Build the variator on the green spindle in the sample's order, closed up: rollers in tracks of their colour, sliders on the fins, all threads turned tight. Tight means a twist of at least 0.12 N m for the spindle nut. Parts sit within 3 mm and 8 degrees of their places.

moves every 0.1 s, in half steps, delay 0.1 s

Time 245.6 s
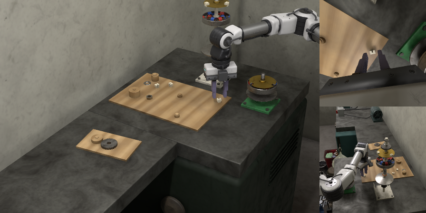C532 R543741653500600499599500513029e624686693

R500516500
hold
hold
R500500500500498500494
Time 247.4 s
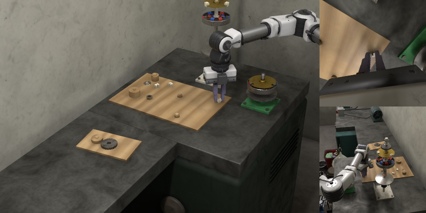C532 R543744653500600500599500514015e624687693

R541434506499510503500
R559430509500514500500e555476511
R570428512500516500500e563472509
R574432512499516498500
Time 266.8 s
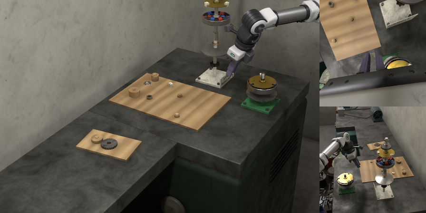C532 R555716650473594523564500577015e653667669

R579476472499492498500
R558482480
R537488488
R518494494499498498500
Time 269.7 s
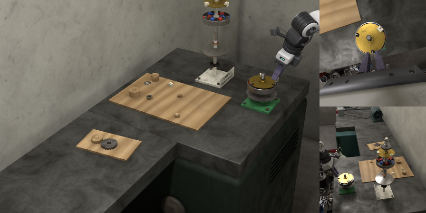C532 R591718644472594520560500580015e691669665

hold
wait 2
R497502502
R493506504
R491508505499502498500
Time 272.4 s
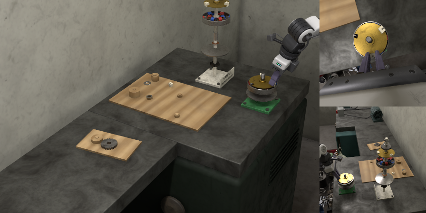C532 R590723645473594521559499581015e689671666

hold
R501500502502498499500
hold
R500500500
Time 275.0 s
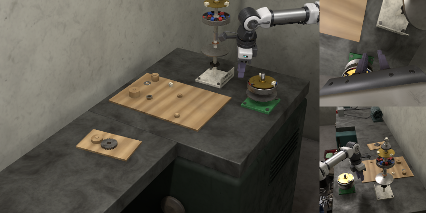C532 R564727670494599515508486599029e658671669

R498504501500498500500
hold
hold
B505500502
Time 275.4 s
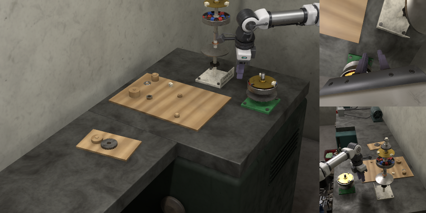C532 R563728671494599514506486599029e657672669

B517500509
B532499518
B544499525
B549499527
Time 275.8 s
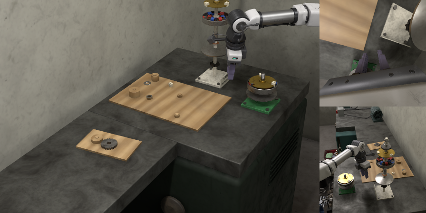C532 R551728668493599514503486599029e648672670

B544499525
B531499518
B513500508
hold
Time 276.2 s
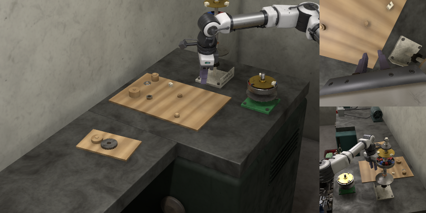C532 R528729664493599514496486599029e622672672

hold
hold
hold
hold
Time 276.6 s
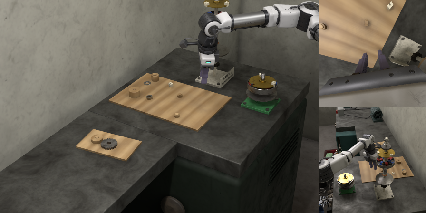C532 R529728663493599514496486599029e622672672

hold
R477506504500490496500
R451514511498480489500
R434520525497472483500
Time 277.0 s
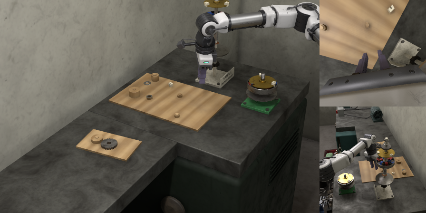C532 R526729664494599513491486599029e620672671

R428522543498466480500
R426524555498464480500
R431524564496464481500
R440522563496466481500
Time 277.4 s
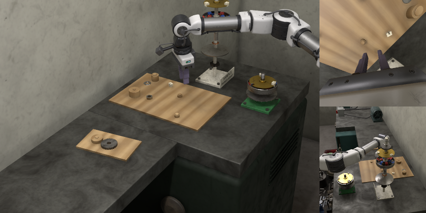C532 R510734674506599510465492593029e600676665

R449518556496470486500
R466514541497478490500
R480510528499486494500
R490504515
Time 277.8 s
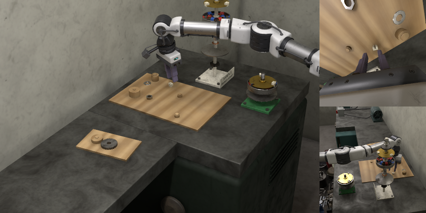C532 R501738684514599509448500586029e580680652

hold
hold
hold
R498514501
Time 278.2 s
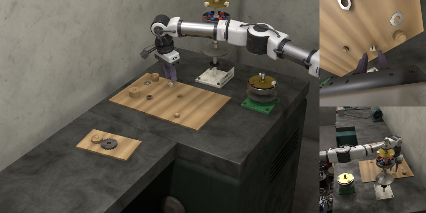C532 R500738686515598509446500584029e576681649

R498526501500498500500
R498530501
R498524501
R500514500
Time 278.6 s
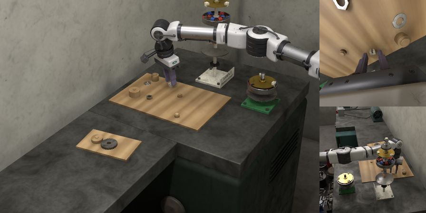C532 R500743686515598509445500584029e576683649

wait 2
R501500502500500500494
hold
R500500500
hold
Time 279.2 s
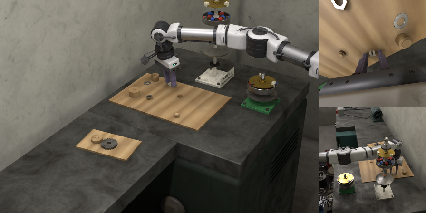C532 R500744686514598510445500584029e576684649

R500500500500500500494
R500500500
R500500500500500500494
hold
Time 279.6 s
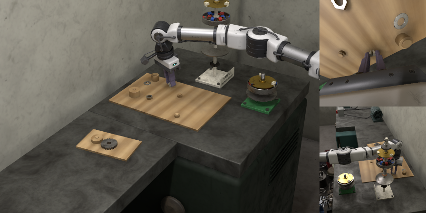C532 R500744686514598510445500584017e576684649

hold
hold
R508478490500500500495
R520458479500500500504
R539454460
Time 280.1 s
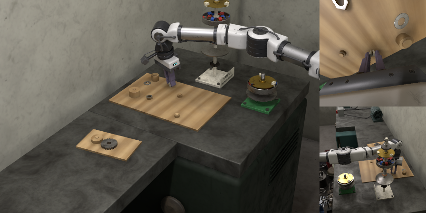C532 R500743685515598510445500584016e578683650

R556462441500502500500
R567468433
R573470431
R575468435
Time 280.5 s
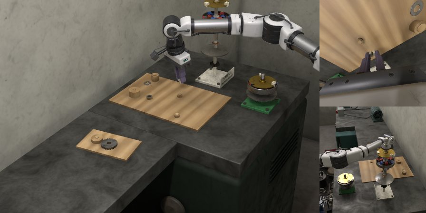C532 R511734674514598510446499584015e593676661

R578470440
R581470445
R586470449499502498500
R588470453
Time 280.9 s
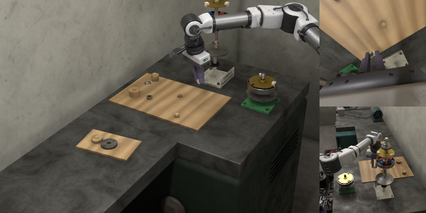C532 R528728660514599510446499584015e610670668

R587470455
R587470455
R586472456
R579474460
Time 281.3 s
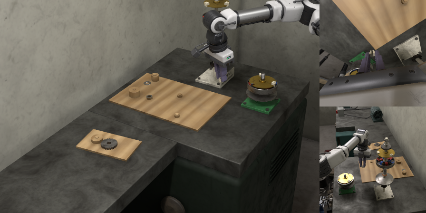C532 R547721650514599510447499585015e626665671

R567476465499502498500
R548482474
R530490484
R515496494
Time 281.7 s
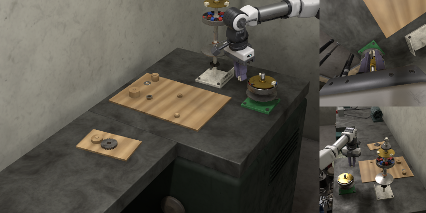C532 R562716643514598510447499585015e637661670

R503498498
hold
hold
R500500500 B499501499
B495505490
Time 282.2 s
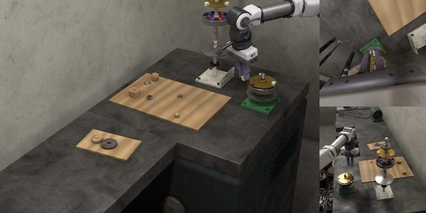C532 R564715642515598509447500585015e639661670

B490511475
B486516464
B487515467
B492509481
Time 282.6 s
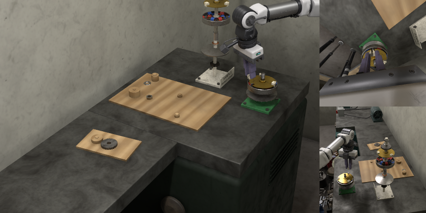C532 R571715646516598508453500588015e648661669

hold
hold
hold
hold
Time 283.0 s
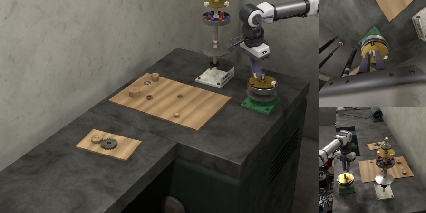C532 R575716647516598508456500590015e653661668

hold
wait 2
R501500502
R499510503
R499518503
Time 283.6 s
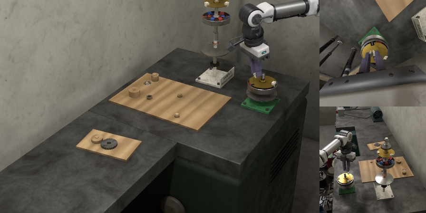C532 R575715647516598508456500590015e653661668

R500514500
hold
R500502500
hold
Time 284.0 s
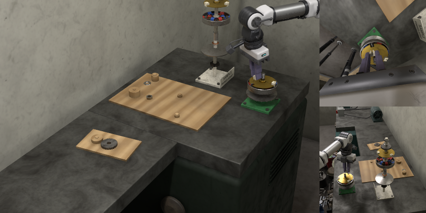C532 R575718647516598508456500590015e653662668

R500500500
hold
R497500499
R495504499
R492508498
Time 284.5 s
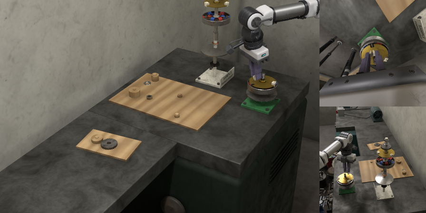C532 R575718647516598508456500590015e653662668

R492508498
R492506498
R494508497
R497510499500498500500
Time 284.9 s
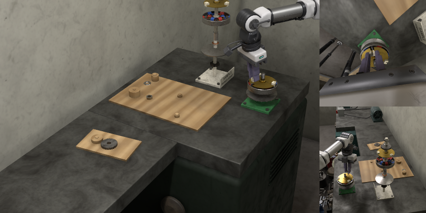C532 R573720647516598508456500590015e651663669

R497510499
R496506498
R496504498
R497508499
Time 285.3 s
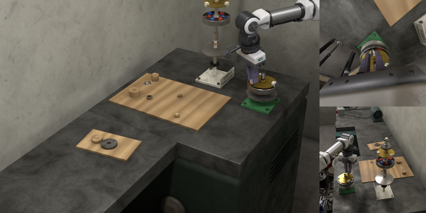C532 R572722646516598508455500589015e650663669

R500510500
R503512501
hold
hold
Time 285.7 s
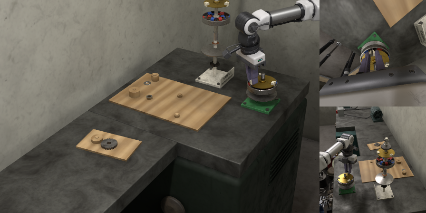C532 R572722646515598508455500589015e649664669

R501512502
hold
hold
R501508502
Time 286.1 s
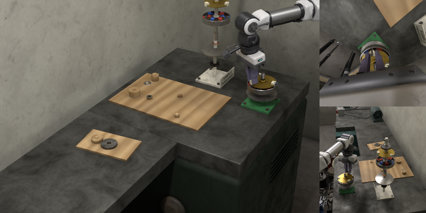C532 R572722646516598508455500589015e649664669

R503504501
R503500501
R502498499
R502502499
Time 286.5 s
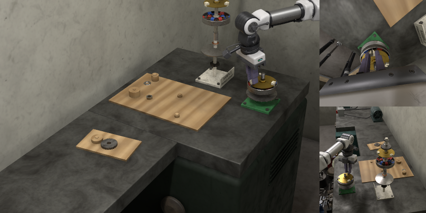C532 R572722646516598508455500589015e649664669

R500508500
R501512502
R501512502
hold
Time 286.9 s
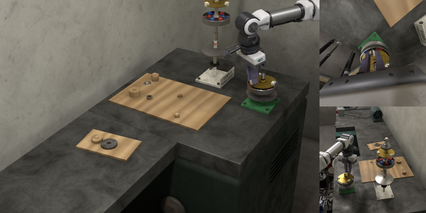C532 R572722646515598508455500589015e649664669

hold
hold
hold
hold
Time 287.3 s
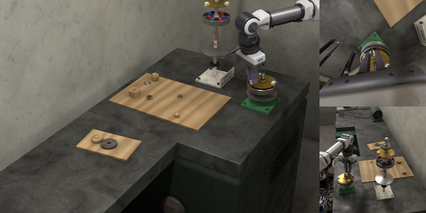C532 R572722646516598508455500589015e649664669

hold
R503508501
R503504501
R502500499
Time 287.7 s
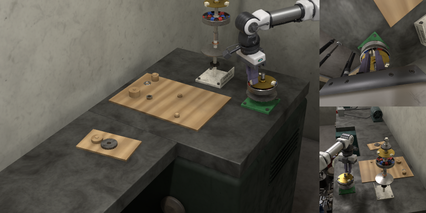C532 R572722646515598508455500589015e649664669

R502498499
R502502499
R500508500
R501512502
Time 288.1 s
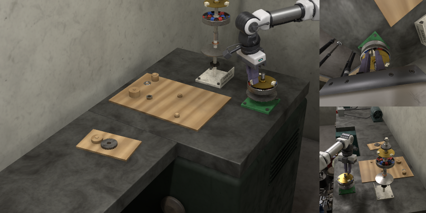C532 R572722646516598508455500589015e649663669

R501512502
hold
hold
hold
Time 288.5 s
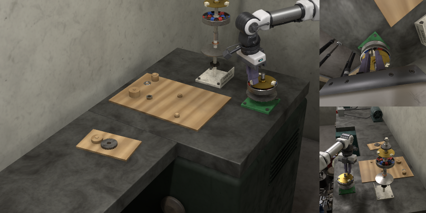C532 R572722646515598508455500589015e649664669

hold
R501512502
hold
hold
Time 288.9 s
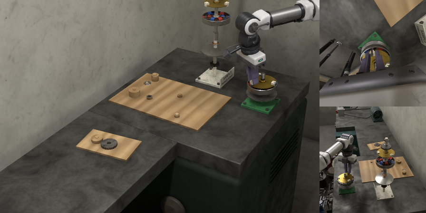C532 R572722646515598508455500589015e649664669

R501506502
R501502502
R502500499
hold
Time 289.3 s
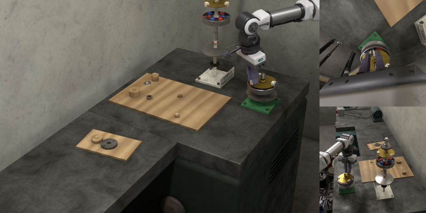C532 R572722646516598508455500589015e649663669

R500504500
R500508500
R500510500
R501512502
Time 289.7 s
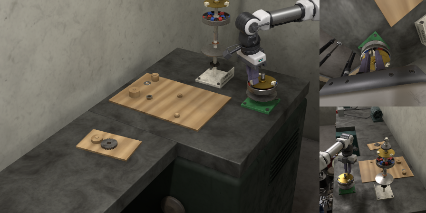C532 R573722646516598508455500589015e649663669

hold
R501512502
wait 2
R501508502
R501504502
R502500499
R502498499
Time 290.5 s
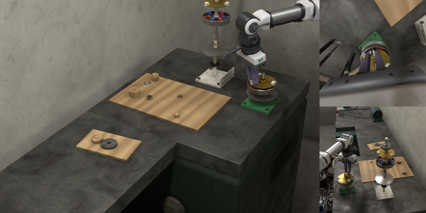C532 R573722646516598508455500589015e649663669

R502502499
R500508500
R500512500
R500512500
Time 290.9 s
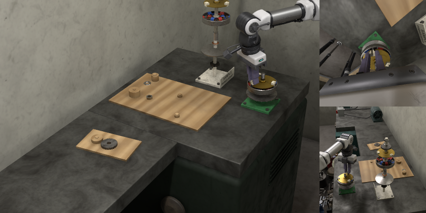C532 R573722645516598508455500589015e650663669

hold
R501512502
hold
hold
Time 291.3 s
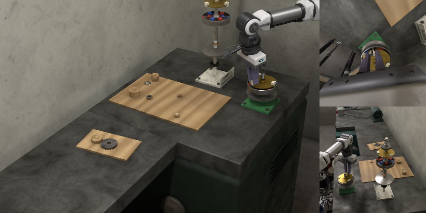C532 R573722645516598508455500589015e649663669

hold
R501502502
R504490502
R508488509500502500500
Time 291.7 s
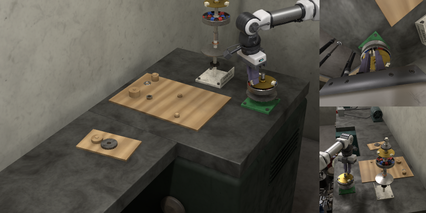C532 R573722646516598508455500589015e650663669

R510490513
R508496509
hold
R500500500
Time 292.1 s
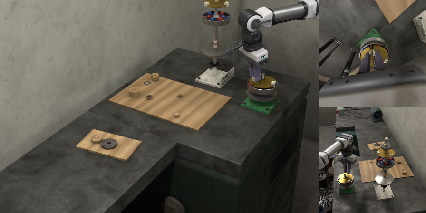C532 R575720647516598508456500590015e652663668

hold
hold
R496500498500498500500
R492502495500496500500
R490504494500496500500
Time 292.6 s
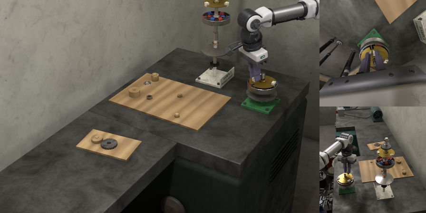C532 R574720647516598508455500589015e652663668

R494506497
R497510499
R497508499
R496506498
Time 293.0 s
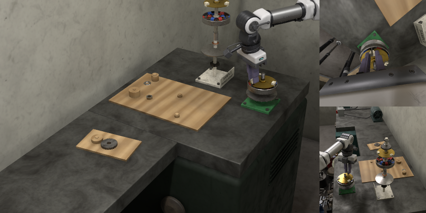C532 R573722647515598508454500589015e650663669

R496506498
R497510499
R500510500
R500514500
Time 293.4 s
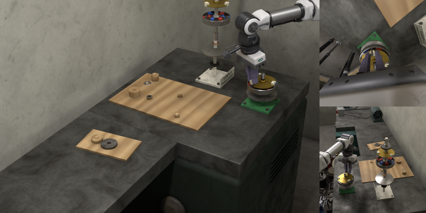C532 R572722646516598508454500589015e649663669

hold
R498502501
hold
R500502500
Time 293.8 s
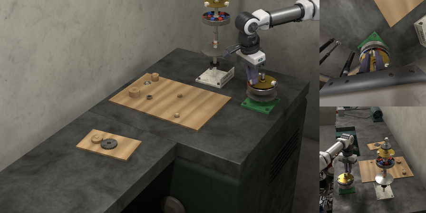C532 R572722646516598508454500589015e649663669

hold
hold
hold
R503492501
R505482501
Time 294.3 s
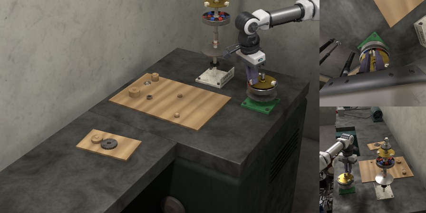C532 R572722646515598508454500589015e649663669

R511482503
R515490505
R510498506
R504500502
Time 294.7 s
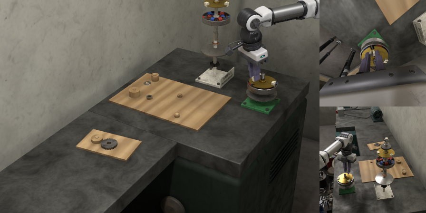C532 R574719647515598508454500589015e652662668

hold
hold
R497502499
R494504497
R492506495
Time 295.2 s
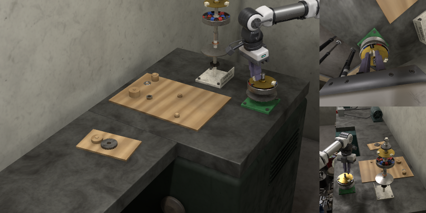C532 R575719647515598508454500589015e652662668

R492506495500498500500
R496508498
R497512499
R497510499
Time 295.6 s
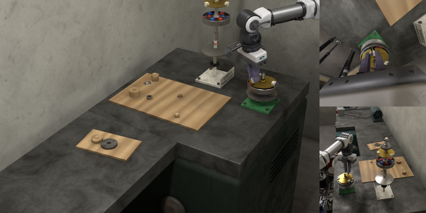C532 R573720646515598508453500588015e650663669

R496506498
R496506498
R497508499
R500510500
